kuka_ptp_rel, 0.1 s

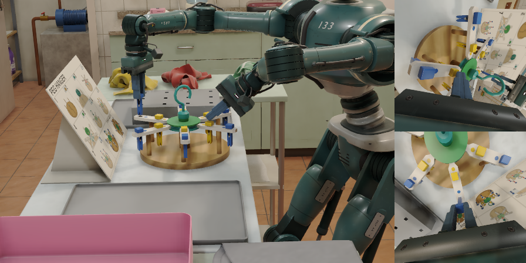R joints 93 38 -88 70 -88 94 78, 569 -260 171, 0 1 -100, 72 69 1, 17. L joints 93 13 -108 123 -149 69 4, 405 -86 130, 63 -43 -65, 53 -37 76, 0. Torso joints 385. Base. Camera 1038 1613 697, -31 -89 -32, -94 34 -3

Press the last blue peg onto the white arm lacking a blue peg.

R: PTP_REL {A1 -0.24, A2 0.20, A3 -0.08, A4 0.30, A5 -0.09, A6 -0.30, A7 0.09}
R: GRIP(0.0)
L: PTP_REL {A1 0.01, A2 -0.03, A3 0.01, A4 0.02, A5 0.00, A6 0.05, A7 0.02}
L: GRIP(0.2)
